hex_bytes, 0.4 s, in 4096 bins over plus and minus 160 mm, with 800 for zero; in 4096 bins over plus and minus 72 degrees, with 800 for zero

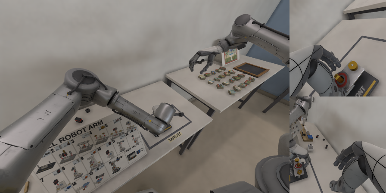R 306 286 556, -23 96 -14, -93 -18 31, 38, tips 14 23 134, 25 78 135, 7 77 136, -11 43 72. L 99 558 414, 6 100 4, 17 3 -99, 57, tips 12 -13 134, 26 -86 136, 6 -86 136, -11 -44 71. Base. Camera 637, 0 66 75, 100 0 0

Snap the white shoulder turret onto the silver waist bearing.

800800800800800800A288008008008008008008008008008008008008167C74FF7EC80895B84A7FA7EF80080082380080082580180080080C800800800
